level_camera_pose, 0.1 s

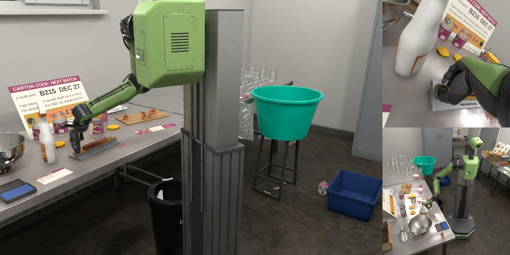R -520 564 1335, -4 100 5, -53 -6 85, 24, tips 14 26 125, 24 65 125, 6 65 125, -10 42 56. Base. Camera 614, 0 33 94, 100 1 0
R370641584496600505447494585024t500500500i500500500m500500500r500500500 B500500500

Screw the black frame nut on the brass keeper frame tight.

R370641584496600502415495553024t500501500
